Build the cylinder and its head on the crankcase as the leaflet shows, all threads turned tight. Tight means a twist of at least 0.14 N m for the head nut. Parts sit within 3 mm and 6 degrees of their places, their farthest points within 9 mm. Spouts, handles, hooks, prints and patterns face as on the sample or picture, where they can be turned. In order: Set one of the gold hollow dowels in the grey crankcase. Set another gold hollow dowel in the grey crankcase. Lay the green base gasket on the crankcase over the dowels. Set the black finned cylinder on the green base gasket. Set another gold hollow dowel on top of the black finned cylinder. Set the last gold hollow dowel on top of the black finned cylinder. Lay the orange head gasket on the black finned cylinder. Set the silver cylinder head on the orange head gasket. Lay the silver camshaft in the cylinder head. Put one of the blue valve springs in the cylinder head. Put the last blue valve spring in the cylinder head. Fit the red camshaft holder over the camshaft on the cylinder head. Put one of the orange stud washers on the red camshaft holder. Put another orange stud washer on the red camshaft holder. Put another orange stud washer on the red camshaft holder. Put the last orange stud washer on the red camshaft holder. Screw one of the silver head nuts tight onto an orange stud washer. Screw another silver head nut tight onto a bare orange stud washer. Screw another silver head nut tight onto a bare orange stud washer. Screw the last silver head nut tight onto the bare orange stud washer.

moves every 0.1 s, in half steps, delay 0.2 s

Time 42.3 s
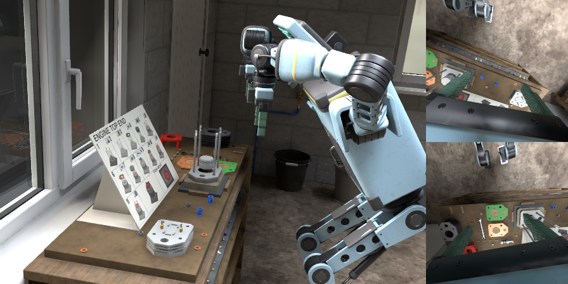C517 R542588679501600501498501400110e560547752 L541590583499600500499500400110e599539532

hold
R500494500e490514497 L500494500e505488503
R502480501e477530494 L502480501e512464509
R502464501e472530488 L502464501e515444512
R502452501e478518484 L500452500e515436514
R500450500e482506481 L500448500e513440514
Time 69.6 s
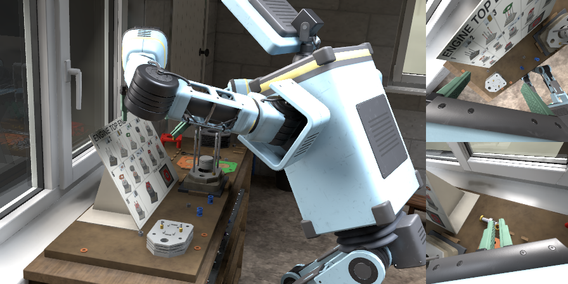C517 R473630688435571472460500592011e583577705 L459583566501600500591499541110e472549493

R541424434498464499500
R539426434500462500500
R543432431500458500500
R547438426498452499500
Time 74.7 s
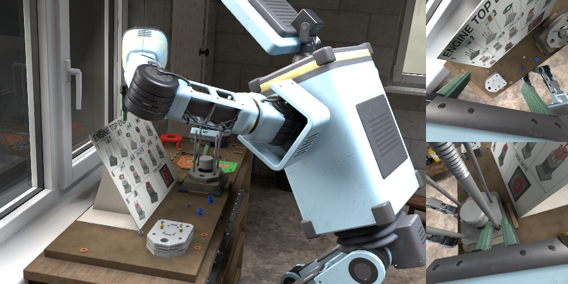C517 R499643649481570432404500527020e583590703 L459583566500600500591500541110e472549493

R514484549
R509486536
R505492518
hold
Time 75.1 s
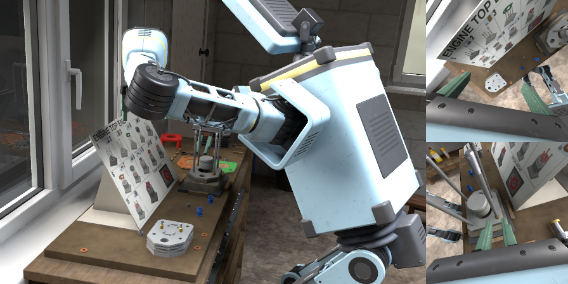C517 R501637658481570432404500527020e587586705 L459583566500600500591500541110e473549493

hold
R510508515498498499540
R524516533498498499540
R538524552496496501540
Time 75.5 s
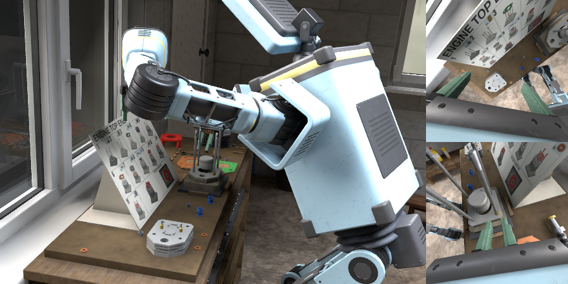C517 R502636660481570432404500527020e588586706 L459583566500600500591500541110e473549493

R547528562494494500540
R552530568494494500540
R552530568494494500540
R553530566494494500500e528508505
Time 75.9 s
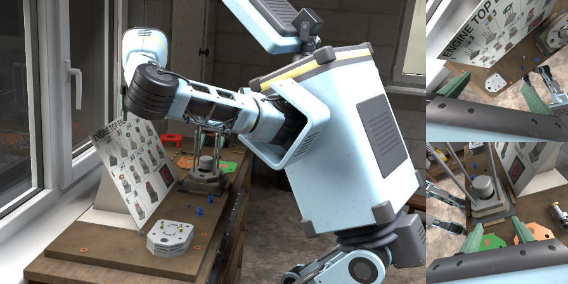C517 R509640671483568429403501524069e594589708 L459583566500600500591500541110e473549493

R549530563496494501500e522504504
R538524550496496501500
R526516534498496501500
R512508518
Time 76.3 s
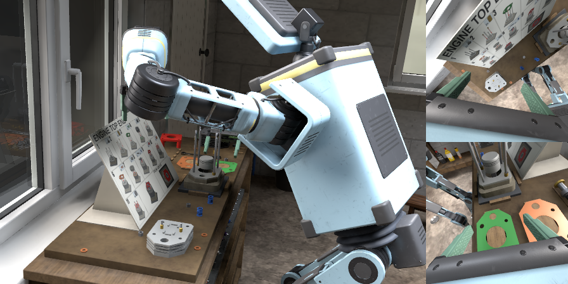C517 R521647685486565425402501519109e600591709 L459583566500600500591500541110e473549493

hold
hold
hold
R501518498
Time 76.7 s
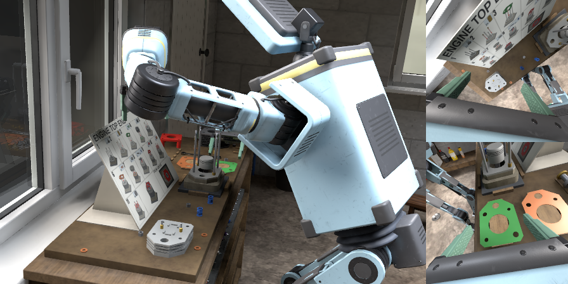C517 R524649690486564424402500518109e601592709 L459583566500600500591500541110e473549493

R501536498499500498500
R500538500
R498530501
R500516500
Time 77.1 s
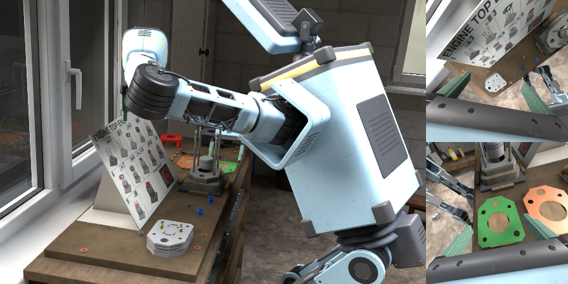C517 R524654690487563424402501518109e600594708 L459583566500600500591500541110e473549493

R500506500
R500500500
R500500500500502500460
R500500500500502500460
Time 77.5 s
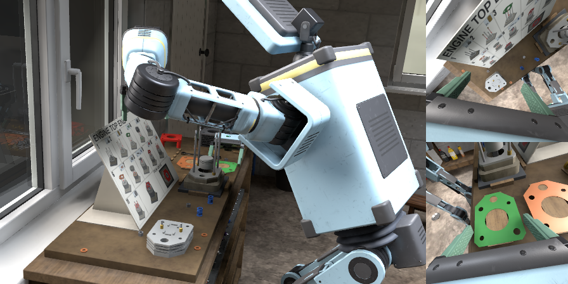C517 R524657690487563424402501518109e599596707 L459583566500600500591500541110e473549493

R500500500500500500460
R500500500500498500490
R500500500500500500490
R500500500500500500490
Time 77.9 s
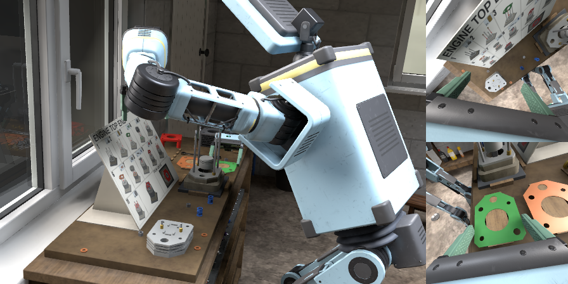C517 R524657690487563424402501518103e599596707 L459583566500600500591500541110e473549493

hold
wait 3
R500476500
R499450498
R492426492
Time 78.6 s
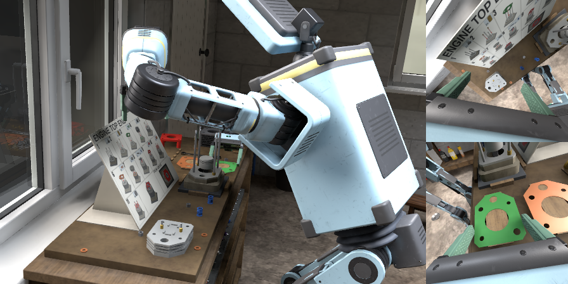C517 R524657690487563424402501518103e599596707 L459583566500600500591500541110e473549493

R486414484
R481404478e503454513
R480398476
R480398476
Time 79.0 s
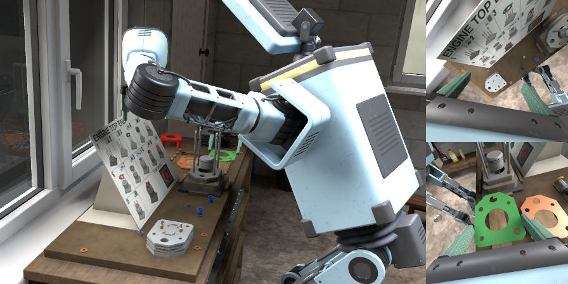C517 R522642688487564424402501518103e601590709 L459583566500600500591500541110e473549493

R480398476
R478400473
R479402471
R478420453
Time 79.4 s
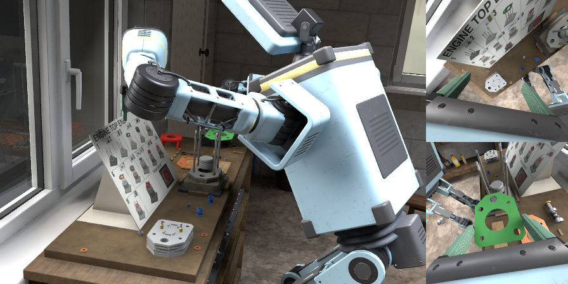C517 R518620683487564424402501518103e600580711 L459583566500600500591500541110e472549493

R478444430e482472497
R478472411
R477494403
R476504396
